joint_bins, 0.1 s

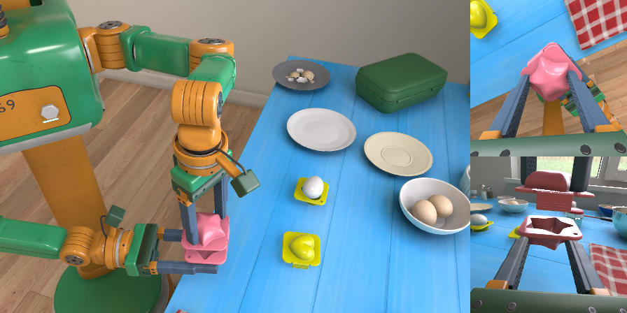R joints 40 -3 -74 60 -140 -11 -2, 434 215 85, 49 87 1, 87 -49 -1, 46. L joints 98 38 -79 72 -89 107 59, 428 211 160, 0 0 -100, 41 -91 0, 54. Torso joints 705. Camera 786 83 656, -66 32 -68, 44 90 0

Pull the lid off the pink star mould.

128 128 128 128 128 128 128 117 128 131 128 131 128 128 129 139 128
